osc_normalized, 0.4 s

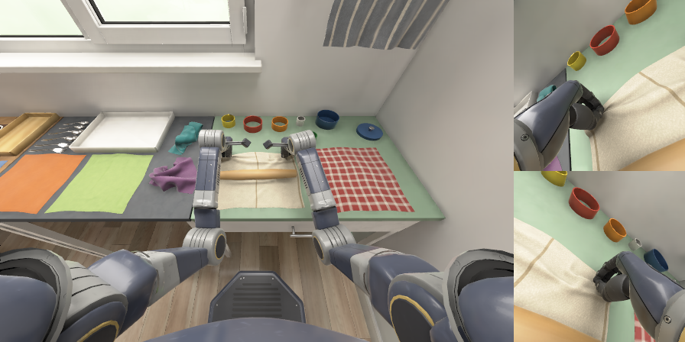R 616 -120 813, 4 1 -100, 100 0 4, 0, tips 14 51 119, 20 56 124, 4 53 123, -13 53 122, -28 55 109. L 617 122 815, 3 0 -100, -100 0 -3, 0, tips 15 -53 119, 17 -58 125, 4 -52 123, -12 -51 122, -27 -53 109. Base. Head 0 53. Camera 107 0 1379, 61 0 -80, 0 -100 0

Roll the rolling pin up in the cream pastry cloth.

[0.000, 0.000, 0.000, 0.000, 0.000, 0.000, 1.00, -0.001, 0.006, -0.001, 0.000, 0.000, 0.000, 0.000, 0.000, 0.000, 0.000, -0.006, 0.000, -0.001, -0.006, 0.000, 0.000, 0.000, 0.000, 0.000, 0.000, 0.000, 0.99, 0.000, 0.000, 0.000, 0.000, 0.000, 0.000, 0.000, 0.000, 0.000, 0.000, 0.000, 0.000, 0.000, 0.000, 0.000, 0.000, 0.000, 0.000, 0.000, 0.000]
